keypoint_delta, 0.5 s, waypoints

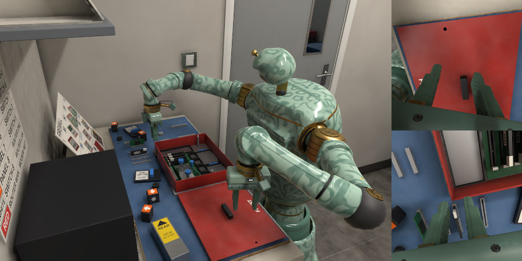R -172 603 1102, 2 100 -1, 37 -2 -93, 21. L 144 575 645, 0 100 0, -100 0 -3, 44. Base. Camera 703, 0 46 89, 100 -1 0

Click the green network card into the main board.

R413510560499501497499500497 L499500499501500501501500501 B500500500
